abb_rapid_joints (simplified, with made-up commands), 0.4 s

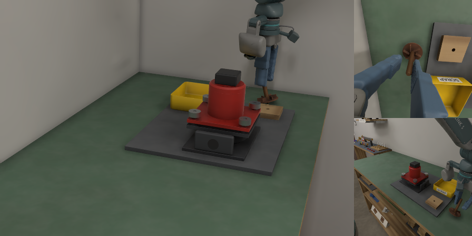R joints 19 52 80 0 47 -23, 648 -207 64, 0 0 -100, -7 100 0, 27. Torso joints 256. Camera 40 1086 488, 53 -77 -36, -82 -58 4
MoveAbsJ [18.5,52.3,80.2,-0.1,47.4,-22.5], v10, fine, tool0;
g_MoveTo 27.5;
Set_torso [256.0];

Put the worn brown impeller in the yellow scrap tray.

MoveAbsJ [18.7,52.4,79.9,0.0,47.6,-22.7], v10, fine, tool0;
g_MoveTo 0.5;
